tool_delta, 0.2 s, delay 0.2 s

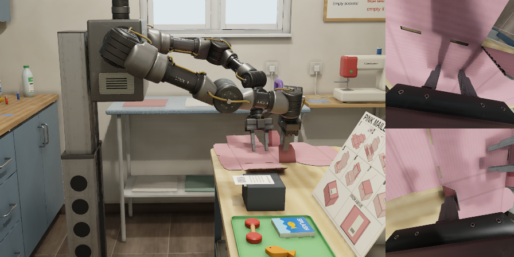R 348 481 1726, -2 97 22, -9 -23 97, 0. L 274 527 1873, 3 94 -34, 100 0 10, 42. Base. Camera 1385, 0 23 97, 100 1 0

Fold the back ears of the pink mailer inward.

R499531548499500500501 L503500509500500500500 B500500500
